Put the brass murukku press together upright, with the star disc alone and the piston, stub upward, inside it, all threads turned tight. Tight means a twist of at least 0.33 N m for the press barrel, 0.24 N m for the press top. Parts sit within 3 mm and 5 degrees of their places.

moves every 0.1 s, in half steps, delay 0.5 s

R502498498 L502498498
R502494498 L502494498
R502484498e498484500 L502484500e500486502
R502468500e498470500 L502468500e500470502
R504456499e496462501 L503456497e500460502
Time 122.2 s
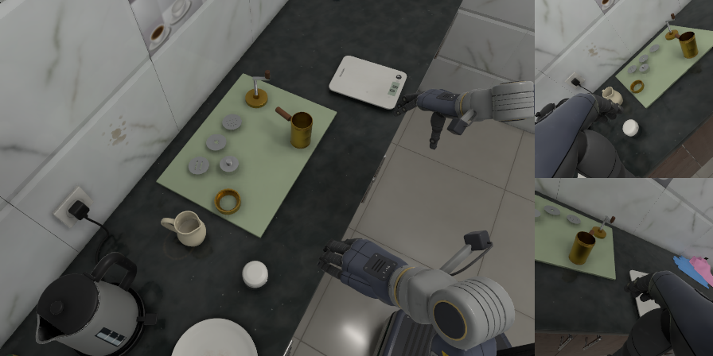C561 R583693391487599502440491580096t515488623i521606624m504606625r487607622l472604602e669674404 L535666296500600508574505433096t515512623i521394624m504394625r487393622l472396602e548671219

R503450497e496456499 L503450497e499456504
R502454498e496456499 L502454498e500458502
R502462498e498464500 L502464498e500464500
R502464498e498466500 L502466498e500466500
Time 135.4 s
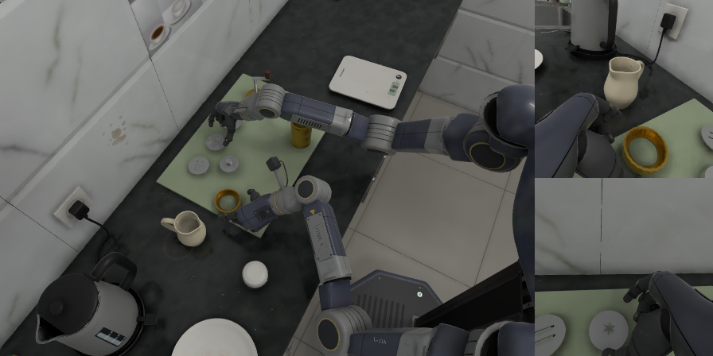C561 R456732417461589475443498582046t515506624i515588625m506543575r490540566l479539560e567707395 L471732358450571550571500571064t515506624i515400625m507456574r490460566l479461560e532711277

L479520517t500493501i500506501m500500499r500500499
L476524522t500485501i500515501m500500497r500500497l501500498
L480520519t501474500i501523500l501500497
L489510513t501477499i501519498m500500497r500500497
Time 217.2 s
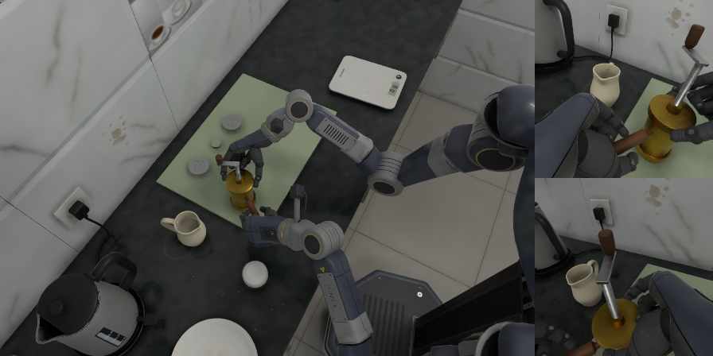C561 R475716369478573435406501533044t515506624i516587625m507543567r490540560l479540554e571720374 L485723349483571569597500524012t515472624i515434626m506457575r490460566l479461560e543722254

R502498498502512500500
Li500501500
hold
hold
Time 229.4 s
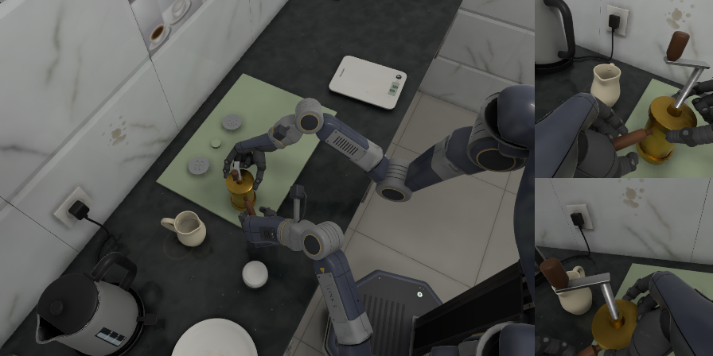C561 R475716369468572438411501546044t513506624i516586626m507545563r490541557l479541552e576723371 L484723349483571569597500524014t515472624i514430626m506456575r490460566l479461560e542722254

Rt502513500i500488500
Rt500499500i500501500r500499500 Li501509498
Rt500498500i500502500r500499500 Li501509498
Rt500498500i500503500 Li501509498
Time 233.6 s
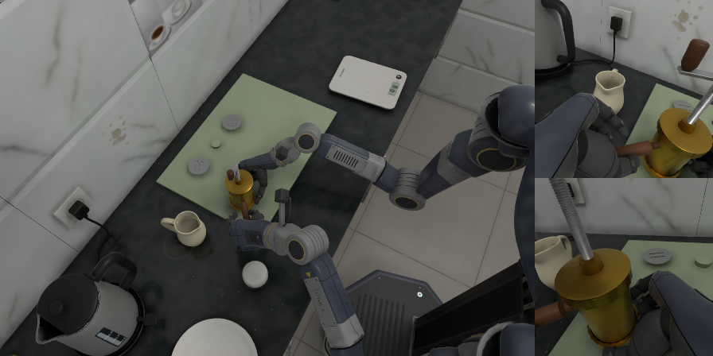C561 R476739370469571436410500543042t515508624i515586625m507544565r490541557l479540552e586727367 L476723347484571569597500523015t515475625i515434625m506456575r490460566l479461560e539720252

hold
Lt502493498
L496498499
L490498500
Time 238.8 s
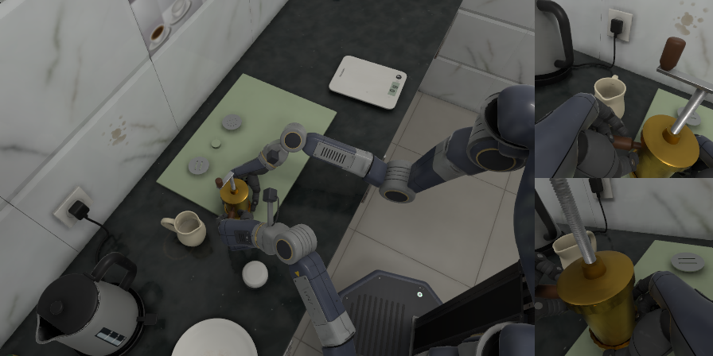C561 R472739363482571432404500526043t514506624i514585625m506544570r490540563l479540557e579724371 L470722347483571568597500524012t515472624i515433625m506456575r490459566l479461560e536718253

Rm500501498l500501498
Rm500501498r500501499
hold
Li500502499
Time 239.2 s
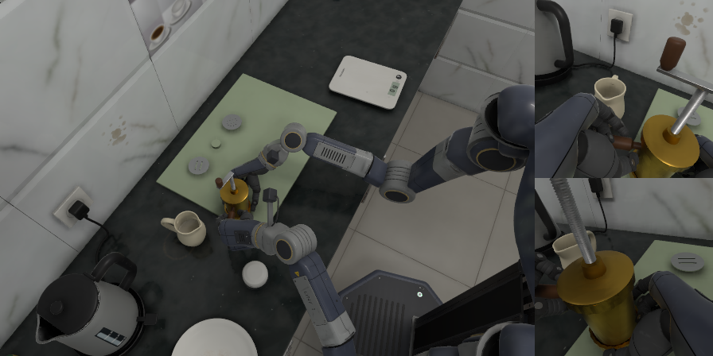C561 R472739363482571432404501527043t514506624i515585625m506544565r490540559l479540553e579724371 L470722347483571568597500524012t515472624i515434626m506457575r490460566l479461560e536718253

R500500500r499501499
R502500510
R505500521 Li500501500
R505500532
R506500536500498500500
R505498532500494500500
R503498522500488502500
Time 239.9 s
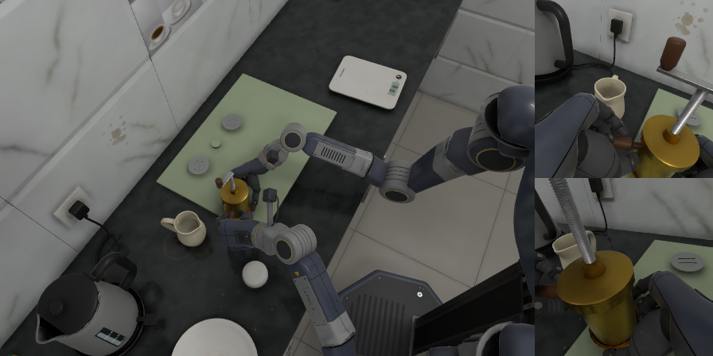C561 R472739363482571432403501526044t515506624i515585626m506545563r490542556l478541551e579724371 L470722347483571568597500524012t515472624i515434625m506457575r490460566l479461560e536718253

R501498512500482502500 Li500499500
R499498506500478500500
R499498504500476500500
R498500502502476500500
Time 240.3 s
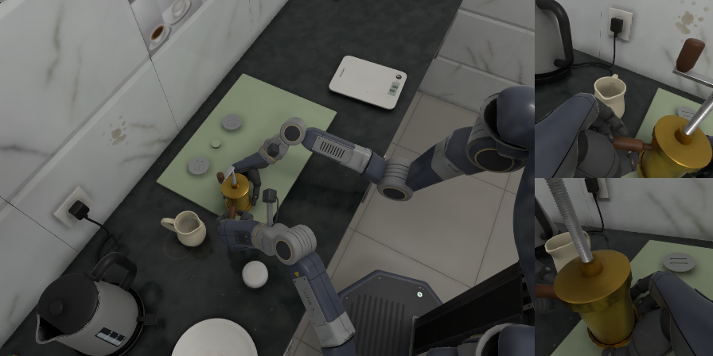C561 R472739368483571431403501524043t516507625i516585626m506545563r490542556l478541551e578724372 L470723347483571569597500524012t515472624i515435625m506457575r490460566l479461560e536718253

R500500500502478500500 Lt500498500
R502498500500484500500
Rt500534493r500501499 Lt500495499
R503500497500496498500 Lt500493499
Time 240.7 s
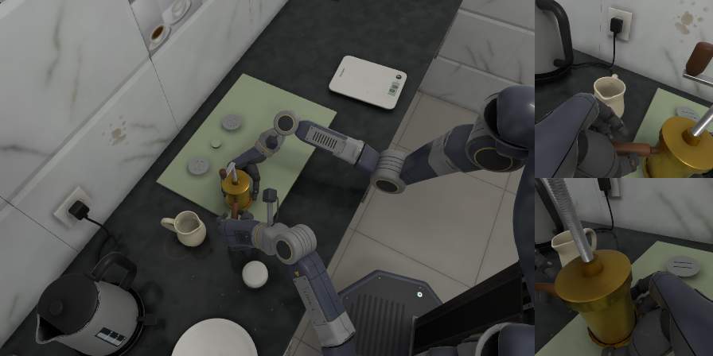C561 R472739370492570429401500511043t516507625i515585626m506545563r490542556l478541551e574721376 L470723347483571569597500524014t515474624i515434625m506457575r490460566l479461560e536718253

hold
Rt499533494 Lt500492499
L493500497t500492499
L487500497t500491498
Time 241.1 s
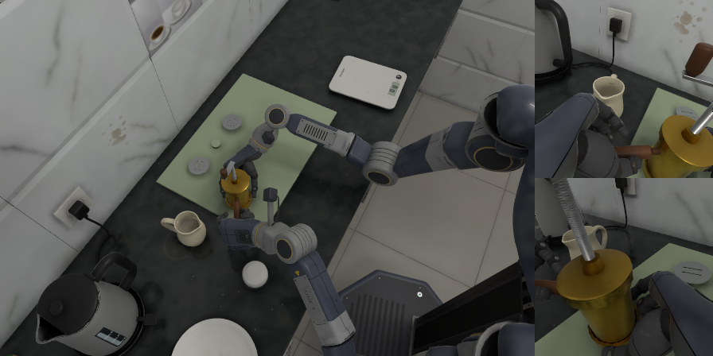C561 R472739371501571429400500498043t517508625i514586625m506545563r490542556l478541551e568717379 L471723348484571569597500523017t515477625i515434625m506457575r490460566l479461560e536718253

R503500495 L481500498
Rt497533494 L478500501t500490498
R503502495 L480500502t501490498
hold
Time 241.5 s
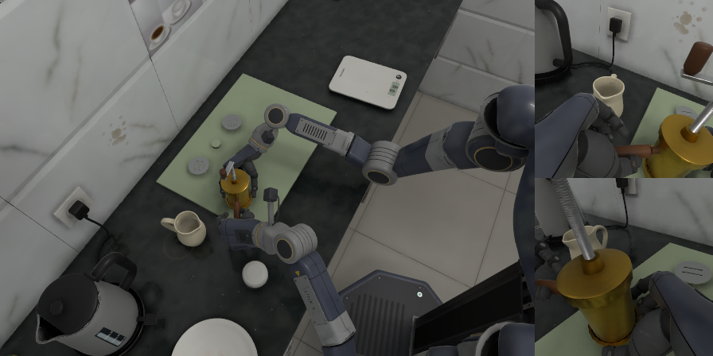C561 R472739371501571429400500498042t517509625i514587625m506545563r490543556l478541551e568716380 L471723348484571569597500523016t515476625i515434625m506457575r490460566l479461560e536718253

Lt503489498
Ri506464493
R502498498500500500500t502527493i503475493 Lt502497500
R503496495t504507498i500494498 Lt504499501i500504500
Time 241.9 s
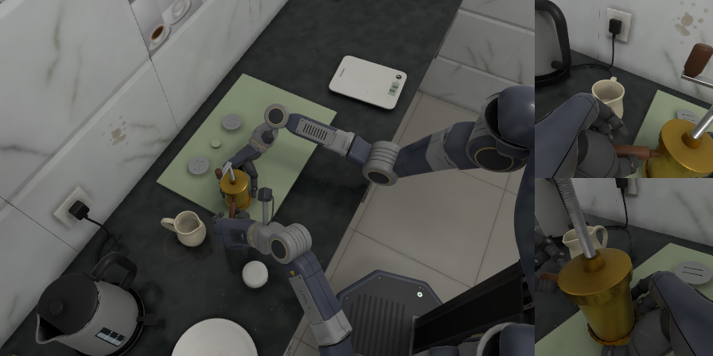C561 R472739371501571429400500499042t517509625i513586625m506545563r490543556l478541551e568716380 L468722348484571569597500523015t513475624i515434625m506457575r490460566l479461560e535717253

Rt503499501i500499500 Lt504501501
Lt505502501i500505499
Lt505503501i500506499
Lt503502500i500507498
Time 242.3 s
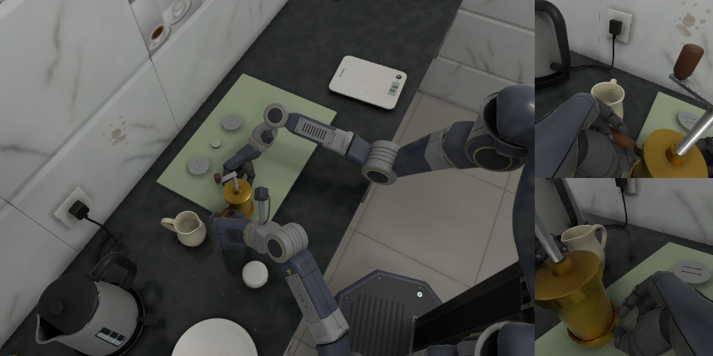C561 R472739371502571429400501498000t513538620i518558621m506545563r490543556l478541551e568716380 L466722348483571569597500524008t513466623i515431626m506456575r490460566l479461560e534717254

L503500497t501502500
Rt502492503i499504502m500500501r500500501 Lt499509500i499498499
R505500493500498500500t501478507i498521506m500500504r500498504l501498502 Lt499510500i499496499
Rt500461507i498536505m500500506r500497508l501498505 Lt498511500i499495500
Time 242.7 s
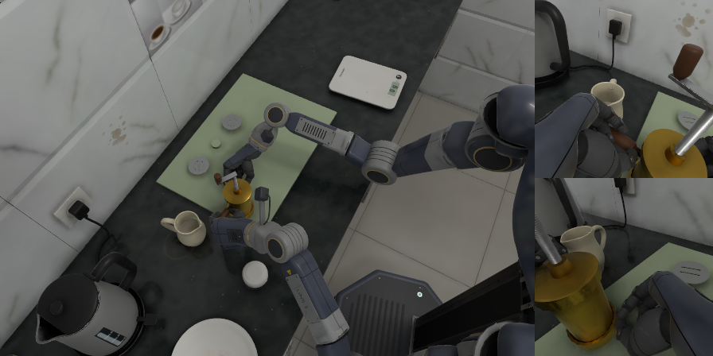C561 R472739371501571429400501498000t514542619i518556621m506545563r490543556l478541551e568716380 L466722348483571569597500523010t516469624i515431626m506457575r490460566l479461560e534717253

R503498495500498500500t501461503i499535502m500500506r500499505l500499504 L506498501t499510501i500496501
Rt501469498i499524498m500500506r500500503l500499503 L509498502t499509501
R502498502t501483497m500499505r500500502l500500502 L509498502t500507501
Rt500494499i500504499m500499504r500499503 L509500504
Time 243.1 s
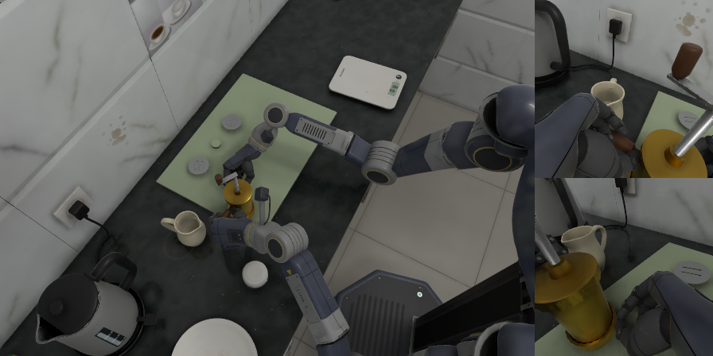C561 R472739371502571429400501498000t514539620i517558623m506545563r490543556l478541551e568716380 L466723348483571569597500524013t517472624i515433625m506457575r490460566l479461560e534717254

Rr500500502l501500502 L509500504
Rr500500502
Rt500501500l500500502
Rl500500501 Lt502504501
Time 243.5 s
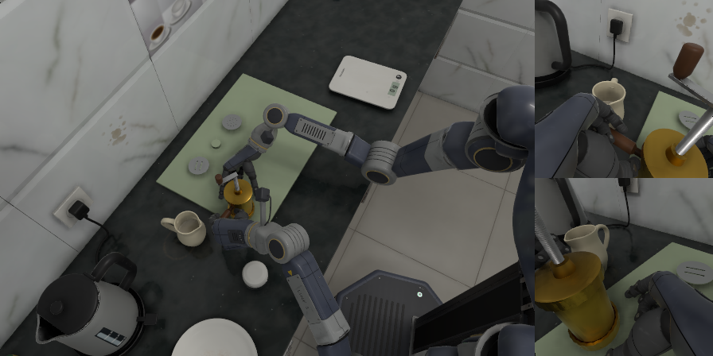C561 R472739370503571429400501497063t515494625i515600626m506544572r490541563l478539556e567716380 L467723348483571569597500524021t515479624i515428625m506457575r490460566l479461560e534717253

hold
Lt503503501
hold
hold
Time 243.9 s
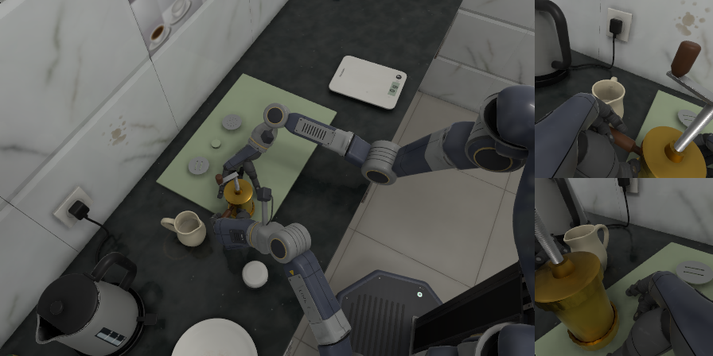C561 R472739371503571429400501497066t515491624i515601625m506543574r490540566l479539559e567716380 L468723348483571569597500524023t514480624i515428626m506457575r490460566l479461560e535717254

hold
R502498502 Lt504502500
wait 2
L503498503
L504490501
R502498500500502502500 L503482497t504501501
R510494498500514502500 L502476491
R517492494500530500500 L502474483t504500500
R526492490500550500500 L506472474
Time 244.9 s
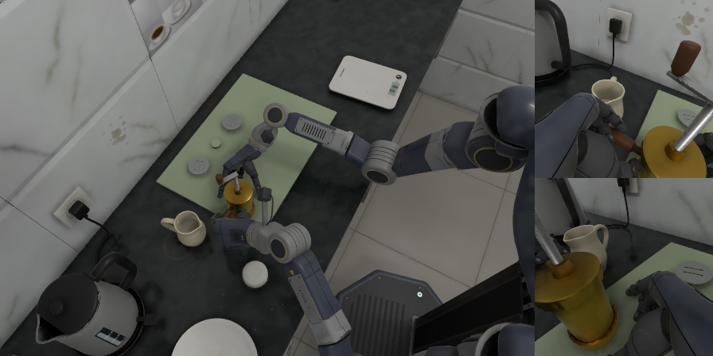C561 R472739371503571429400501497066t515492624i515601625m506543574r490540566l479539559e567716380 L468723348483571569597500523023t514480624i515428626m506457575r490460566l479461560e535717254

R533490484500568500500 L507468470t500499500
R533492482500574500500 L508466453t497498500
R526496480500574500500 L506466435500498500500e511504467
R522498479500572500500 L506470425e516506464
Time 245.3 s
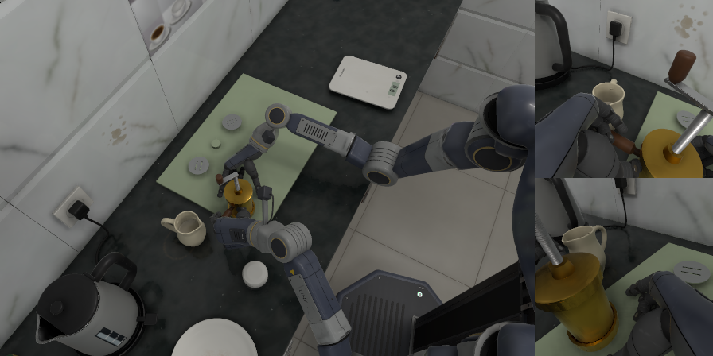C561 R473738371499571429400500501066t515492624i515601625m506543574r490540566l479539559e570718379 L468720347483571569597500523024t516481625i515428626m506457575r490460566l479461560e534717253

R519500477500568502500 L503476421500498500500e523510464
R515500474500566502500 L500482420500496500500e527512467
R512500473500566500500 L498488418500496500500e530512469
R508500474500572498500 L496492409500496500500e536514469
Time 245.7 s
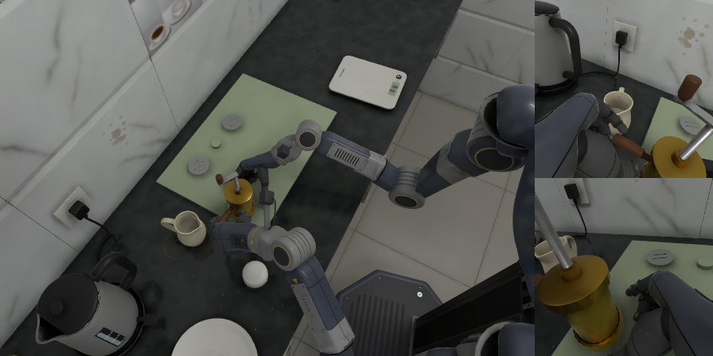C561 R478737369467571438412500547066t515492624i515601625m506543574r490540566l479539559e588728366 L469713340483571569597500524023t517480625i515428626m506457575r490460566l479461560e535717250

R502500471502580500500 L494494401500496500500e540514470
R497498468502586500500 L493496397500496500500e543512472
R491498469500592500500 L492498393500496500500e541510474
R486498474502588500500 L495500407
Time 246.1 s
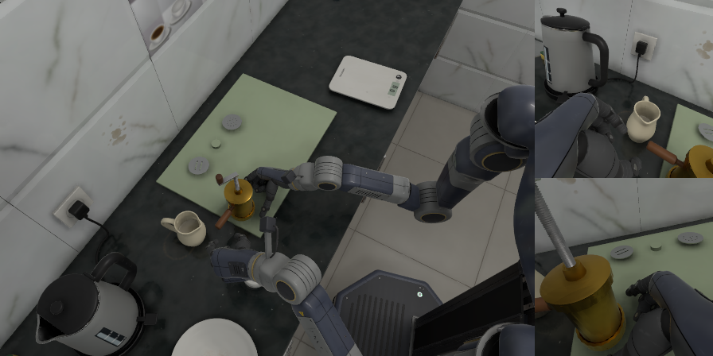C561 R481737365440571462447500585066t515492624i515601625m506543574r490540566l479539559e599731358 L470708323481571568597500526022t515479625i515428626m506457575r490460566l479461560e540720242

R483502481502578498500 L500500434500498500500
R481504490500560498500 L502500463
R482504502500534498500 L503498485
R488504509498514498500
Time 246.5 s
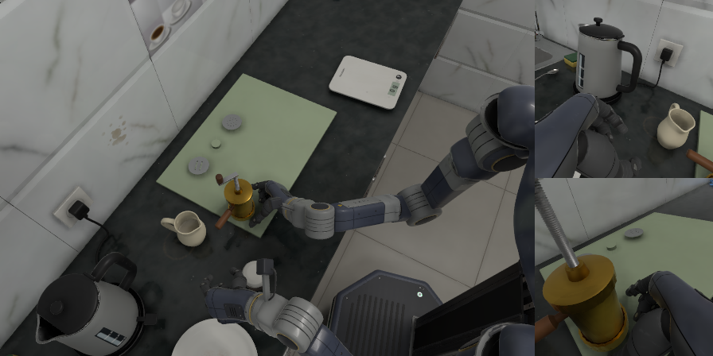C561 R481737361429570502504501600066t515492624i515602625m506543574r490540566l479539559e586729356 L468707301479570568596500529022t515479625i515428626m506457575r490460566l479461560e550723235

R496502509
hold
hold
hold
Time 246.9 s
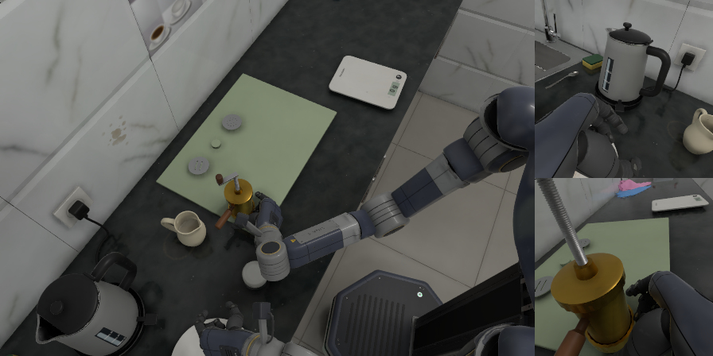C561 R478738358442570541558500581066t515492624i515601625m506543574r490540566l479539559e562715343 L467707285478570568595500531022t515479625i515428626m506457575r490460566l479461560e556725233

hold
hold
L503498503
L503498505
